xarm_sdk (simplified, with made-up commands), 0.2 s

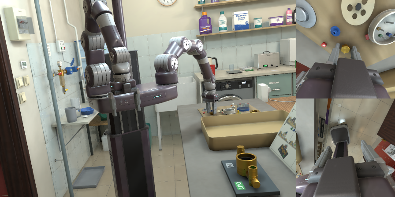R 309 -159 1133, 0 0 -100, 0 -100 0, 94. L -114 605 890, 1 0 -100, 98 20 1, 39. Base. Camera 1350 -543 1394, -89 42 -20, 44 89 -11
right.set_servo_cartesian([309.3, -159.4, 1133.1, 179.9, 0.0, 0.0])
right.set_gripper_position(850)
left.set_servo_cartesian([-114.1, 604.6, 890.0, 179.7, 0.3, 101.6])
left.set_gripper_position(350)
base.move(0.0, 0.0, 0.0)

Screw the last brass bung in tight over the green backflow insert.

right.set_servo_cartesian([309.4, -159.3, 1133.2, 179.9, 0.0, 0.0])
left.set_servo_cartesian([-114.4, 604.5, 889.9, 179.7, 0.3, 101.6])
left.set_gripper_position(124)
base.move(-0.1, 0.0, 0.0)
